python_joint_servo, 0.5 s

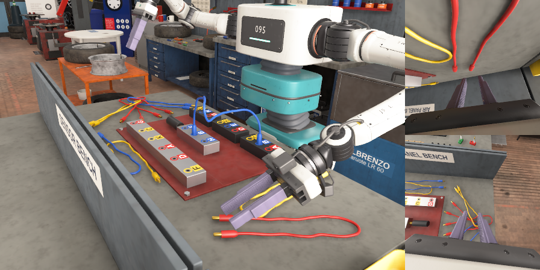R joints 98 85 -66 117 89 -97 36, 433 -416 1137, 45 -4 -89, -9 -100 0, 30. L joints 87 87 -115 106 11 -7 -105, 560 419 933, 85 -20 -49, 23 97 -1, 35. Torso joints 384. Base. Camera 896 838 1342, -49 -77 -41, -85 53 1
right.servo_j([1.715, 1.478, -1.155, 2.044, 1.555, -1.690, 0.634])
right.gripper.move(0.030)
left.servo_j([1.510, 1.514, -2.002, 1.848, 0.188, -0.125, -1.839])
left.gripper.move(0.035)
torso.move(0.384)
base.move(0.000, 0.000, 0.000)

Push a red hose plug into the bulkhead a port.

left.servo_j([1.555, 1.462, -2.108, 1.767, 0.219, -0.052, -1.883])
